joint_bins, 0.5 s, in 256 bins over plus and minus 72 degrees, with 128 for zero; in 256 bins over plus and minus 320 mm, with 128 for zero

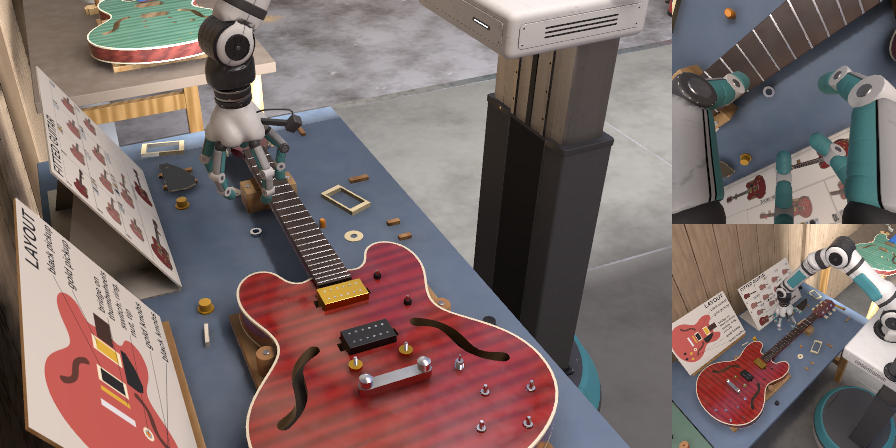R joints -11 49 97 1 35 10, 603 112 130, 0 0 -100, 100 2 0, 76, tips 0 -64 147, 60 -19 147, 22 30 147, -22 30 147, -111 -36 130. Torso joints 884. Base. Camera 855 1221 802, -29 -77 -56, -93 37 -3

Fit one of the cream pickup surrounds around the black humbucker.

150 130 123 127 131 72 122 128 128 128 128 128 128 128 128 128 128 128 128 128 128 128 128 128 128 128
